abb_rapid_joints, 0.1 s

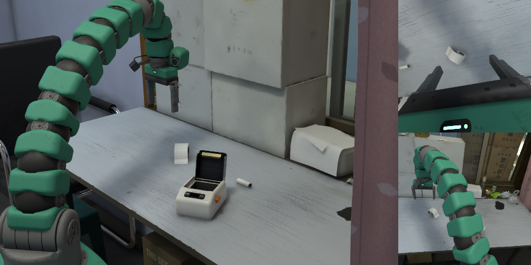R joints -40 14 8 10 -12 32 28, 585 288 177, 0 0 -100, 0 100 0, 110. Torso joints 129. Camera -352 -1006 677, 60 72 -35, 76 -65 -3
MoveAbsJ [-39.8,14.1,7.8,9.8,-11.7,32.4,27.7], vmax, fine, tool0;
g_MoveTo 110.0;
Set_torso [129.2];

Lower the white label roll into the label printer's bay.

MoveAbsJ [-43.2,14.0,10.0,9.6,-14.7,32.6,27.6], vmax, fine, tool0;
Set_torso [118.8];
